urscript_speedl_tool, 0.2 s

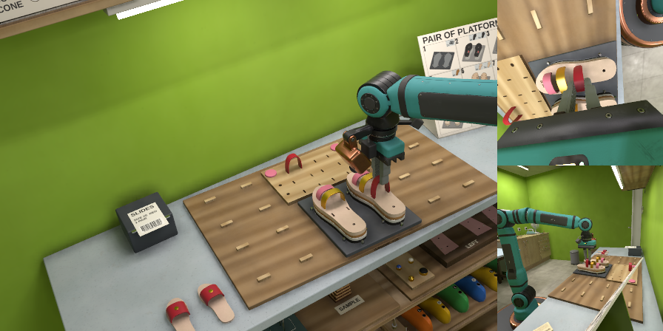R 211 810 1021, 0 100 0, 43 0 -90, 17. Camera 1746, -8 58 81, 99 13 0

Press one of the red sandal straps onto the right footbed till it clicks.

speedl(in_tool([-0.001, 0.001, 0.035, 0.00, 0.00, 0.00]), a=5)
rq_move(255)
